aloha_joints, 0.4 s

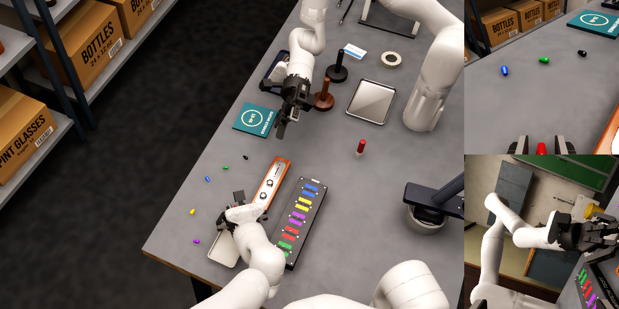R joints -13 61 -13 119 -78 77 107, 396 -40 178, -10 99 -3, 35 1 -94, 85. L joints -39 73 -46 138 16 -34 68, 464 150 24, 45 -66 -60, -83 -56 0, 23. Camera 244 703 1143, 22 -53 -82, -94 -35 -2
[-0.685, 1.275, -0.803, 2.401, 0.279, -0.601, 1.191, 0.27, -0.221, 1.058, -0.233, 2.080, -1.354, 1.348, 1.870, 1.00]

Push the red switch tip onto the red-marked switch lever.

[-0.685, 1.281, -0.799, 2.400, 0.282, -0.604, 1.194, 0.00, -0.221, 1.058, -0.233, 2.080, -1.354, 1.348, 1.870, 1.00]
